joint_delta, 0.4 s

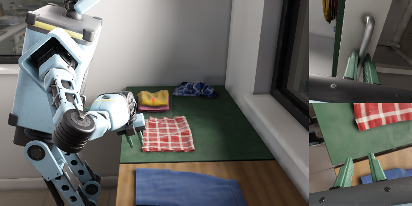R joints 55 68 -67 143 49 -72 -18, 309 -224 881, 23 22 -95, 97 -1 23, 31. L joints -2 60 -96 81 -93 -105 67, 54 439 731, 99 1 -15, -15 0 -99, 12. Torso joints 474. Base. Camera 324 -1400 1533, 4 92 -38, 100 -5 0

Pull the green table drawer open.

R500501500501499501500500 L442484546478476499503488
